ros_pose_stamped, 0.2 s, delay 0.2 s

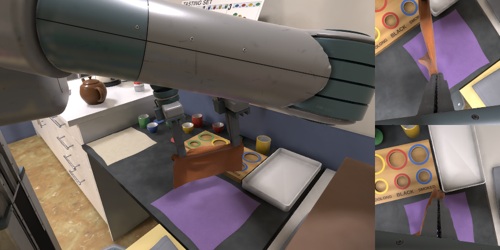R 567 -115 958, 18 -3 -98, -5 -100 2, 3. L 392 -83 957, 13 -11 -99, -16 -98 8, 2. Base. Camera 183 -604 1331, 36 81 -45, 90 -43 -4
right_pose: {position: {x: 0.5667, y: -0.1153, z: 0.9584}, orientation: {x: 0.996, y: -0.025, z: 0.090, w: 0.012}}
right_gripper: {position: 0.0026}
left_pose: {position: {x: 0.3921, y: -0.0831, z: 0.9575}, orientation: {x: 0.993, y: -0.080, z: 0.069, w: 0.048}}
left_gripper: {position: 0.0024}
base: {forward: 0.0000, left: 0.0000, turn_left: 0.000}

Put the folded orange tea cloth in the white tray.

right_pose: {position: {x: 0.5824, y: -0.1195, z: 0.9583}, orientation: {x: 0.995, y: -0.011, z: 0.097, w: 0.003}}
right_gripper: {position: 0.0047}
left_pose: {position: {x: 0.4052, y: -0.0902, z: 0.9566}, orientation: {x: 0.994, y: -0.066, z: 0.071, w: 0.057}}
left_gripper: {position: 0.0047}
base: {forward: 0.0000, left: -0.0001, turn_left: -0.001}
